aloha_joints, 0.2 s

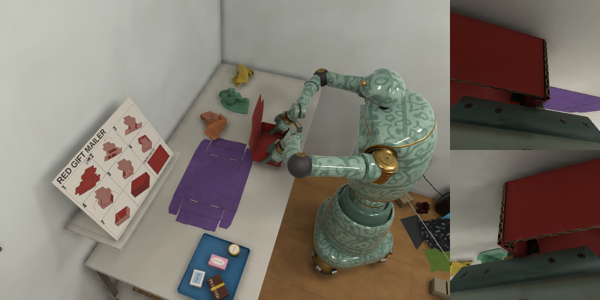R joints 87 33 -89 112 71 -99 112, 566 -109 40, 55 0 -83, -1 100 -1, 9. L joints 113 25 -120 113 74 -78 126, 557 101 40, 54 2 -84, -3 100 0, 9. Torso joints 216. Base. Camera 430 1175 1296, 20 -64 -74, -96 -29 0
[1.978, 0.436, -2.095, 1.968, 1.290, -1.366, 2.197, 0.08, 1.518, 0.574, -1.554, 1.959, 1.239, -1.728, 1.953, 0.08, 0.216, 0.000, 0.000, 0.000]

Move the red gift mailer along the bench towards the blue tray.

[1.973, 0.434, -2.091, 1.939, 1.298, -1.362, 2.186, 0.00, 1.522, 0.561, -1.555, 1.938, 1.246, -1.735, 1.947, 0.00, 0.216, 0.000, 0.000, 0.000]
